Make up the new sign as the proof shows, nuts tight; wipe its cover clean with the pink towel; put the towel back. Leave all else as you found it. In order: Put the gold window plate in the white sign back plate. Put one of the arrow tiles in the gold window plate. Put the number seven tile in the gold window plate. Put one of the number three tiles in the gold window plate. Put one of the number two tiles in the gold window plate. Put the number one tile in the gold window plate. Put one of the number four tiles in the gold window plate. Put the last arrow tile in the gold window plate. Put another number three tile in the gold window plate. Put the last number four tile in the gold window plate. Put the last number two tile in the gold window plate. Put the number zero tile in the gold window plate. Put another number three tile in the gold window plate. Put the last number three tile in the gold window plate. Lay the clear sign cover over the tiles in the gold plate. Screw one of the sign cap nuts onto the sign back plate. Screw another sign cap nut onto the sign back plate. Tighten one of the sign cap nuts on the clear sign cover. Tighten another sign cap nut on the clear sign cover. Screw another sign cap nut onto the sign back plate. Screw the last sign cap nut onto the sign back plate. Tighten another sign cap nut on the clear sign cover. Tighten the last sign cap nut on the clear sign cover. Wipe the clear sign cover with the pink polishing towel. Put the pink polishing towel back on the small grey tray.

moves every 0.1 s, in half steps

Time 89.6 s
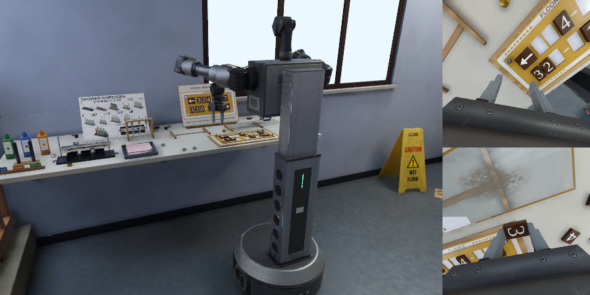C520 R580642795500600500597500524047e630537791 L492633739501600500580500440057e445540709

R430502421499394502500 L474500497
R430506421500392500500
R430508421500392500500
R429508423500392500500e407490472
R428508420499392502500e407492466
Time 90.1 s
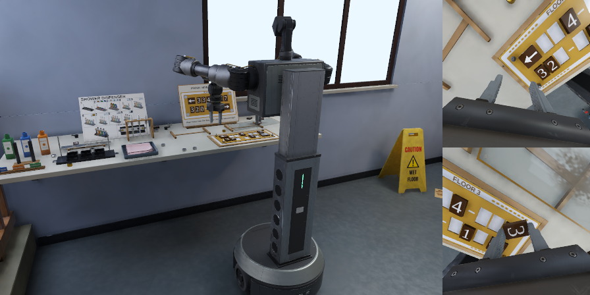C520 R561644774500600500535500594047e610535787 L489633738500600500581500442057e443539707

R430512421499394502500e406494461
R437518429500404500500e415506462
R447524442500420500500e426510464
R461530459499442502500e446524475
R477536474499464502500e473532489
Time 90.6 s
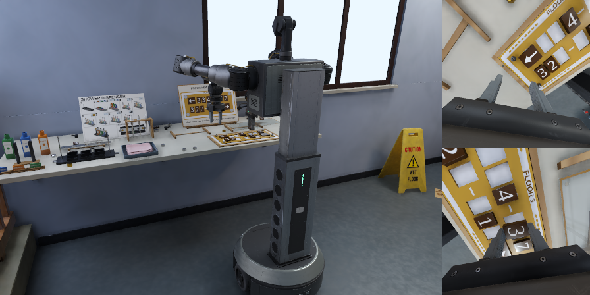C520 R549649760500600500469501595047e591536778 L489633738500600500581500442057e444539707

R492528488e495538503
R498522496502494501500e502536507
hold
hold
R500500500
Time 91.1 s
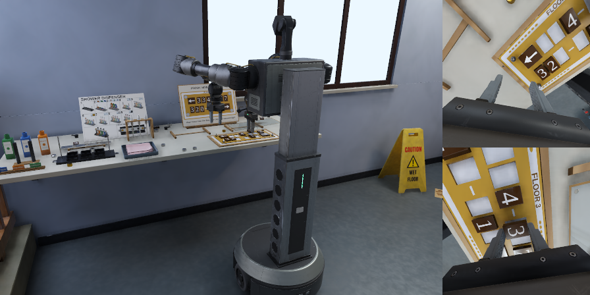C520 R548653759500600500465500594047e590543779 L489633738500600500581500442057e444539707

hold
L500498500
hold
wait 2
R502500501 L500498500
hold
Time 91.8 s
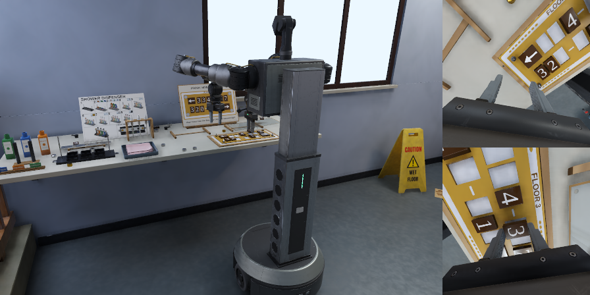C520 R548653759500600500465500594047e590543779 L489632738500600500581500442057e444539707

hold
hold
R501502498
R500504500
R500510500
R500514500
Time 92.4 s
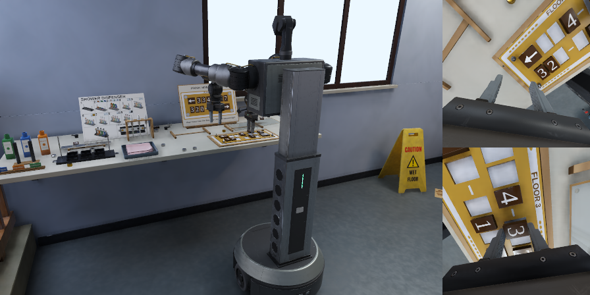C520 R548654759500600500465500594047e590543779 L489632738500600500581500442057e444538707

R502516501
R502514501
R500512500
R500508500e506514505
Re505512504
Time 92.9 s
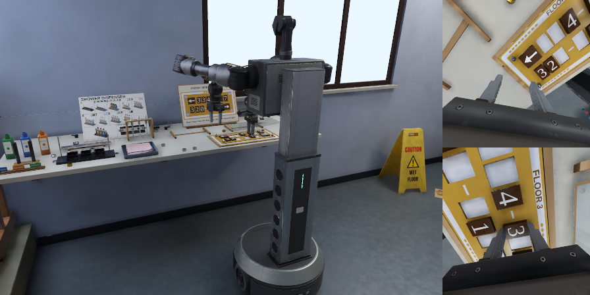C520 R548657760500600500465500594047e590546779 L489632738500600500581500441057e444539707

hold
hold
hold
hold
R500500500500500500510
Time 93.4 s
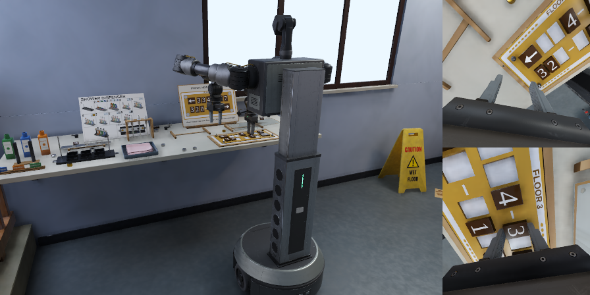C520 R548657760500600500465500594047e591547779 L489632738500600500581500442057e444538707

R500500500500500500509
hold
hold
R501496498
R501490498
R504478501
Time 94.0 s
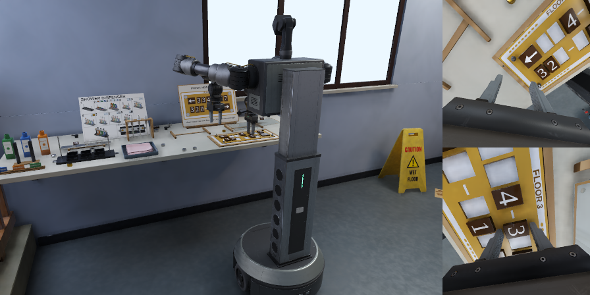C520 R548657760500600500465500594056e591547779 L489632738500600500581500441057e444538707

R510464503500504500500
R528454507500510500507
R553450514500518500500
R582456522498526499500
R609464531498534499500
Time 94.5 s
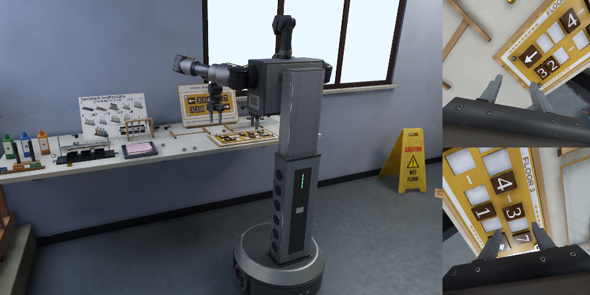C520 R557647762500600500475500597063e600539783 L489632738500600500581500442057e444538707

R626474534498538499500e618472538
R632478537500542500500e626474532
R635484536500542500500e644494528
R635488536500544500500e657512521 L501500498
R636496538498544499500e663522510
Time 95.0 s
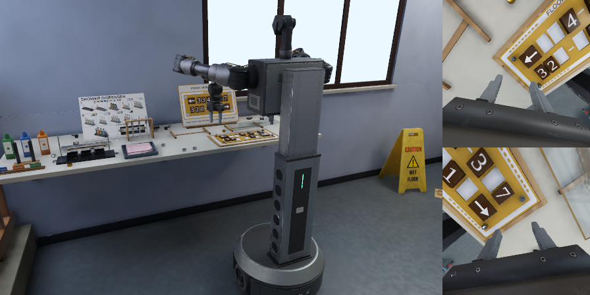C520 R584642770499600500504500600063e632536791 L489632738500600500581500442057e444538707

R636500538498544499500e662526496
R631506535500540497500e656524487
R619512531501538498500e637528476
R598520525501532498500e614536473
R573526518498524499500e586536476
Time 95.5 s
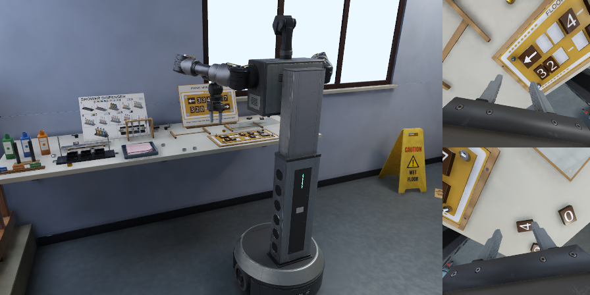C520 R615643778500600500537500593063e668542788 L489632738500600500581500442057e444539707

R544524512500514500500e548526485
R519522508e521518493
R506514502
hold
hold
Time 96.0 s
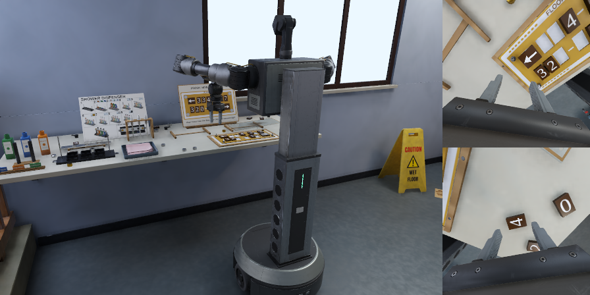C520 R623648780500600500545500589063e674546786 L489632738500600500581500442057e444538707

R498500499
hold
hold
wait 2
R497500500
hold
